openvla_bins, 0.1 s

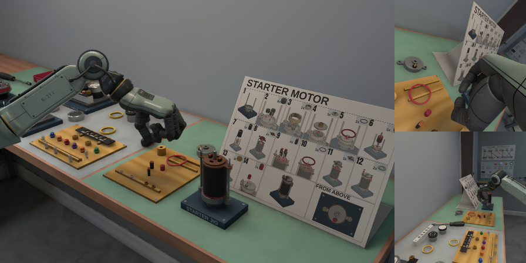R -84 29 1056, 17 90 40, 98 -12 -16, 2, tips 22 41 129, 24 72 131, 8 52 89, -14 48 80. Base. Camera 580, -1 -91 -42

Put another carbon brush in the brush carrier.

120 133 138 128 140 133 5 128 128 128 128 128 128 128 128 128 128 128 128 128 128 128
